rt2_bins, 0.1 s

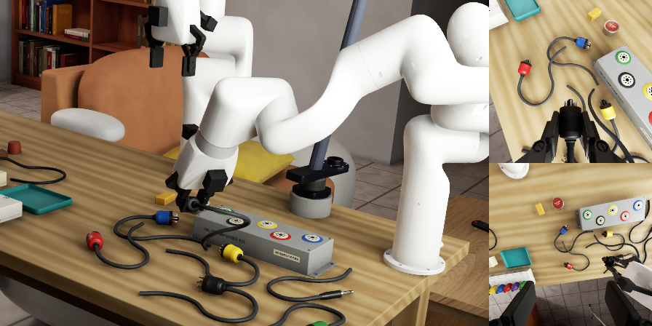R 381 -93 1140, 0 0 -100, 0 100 0, 89. L 463 78 926, -17 -49 -85, -94 35 -1, 31. Camera 1468 1117 1425, -71 -65 -28, -69 72 8

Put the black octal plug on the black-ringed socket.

0 128 128 128 128 128 128 0 113 127 139 149 120 134 255
